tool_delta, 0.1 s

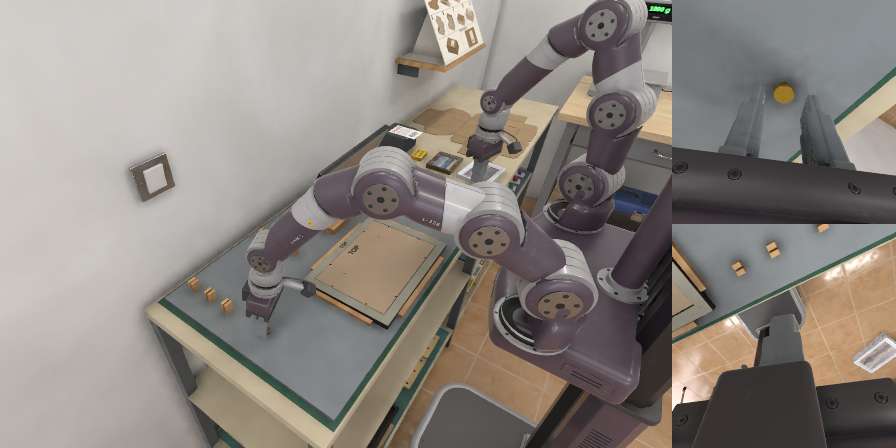R 402 578 951, 0 100 0, 78 0 63, 0. L -156 714 549, -13 99 3, -22 0 -97, 34. Base. Camera 758, 0 62 79, 100 0 0

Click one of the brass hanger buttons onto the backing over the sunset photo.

R500500500 L501500515500500500500 B500500500
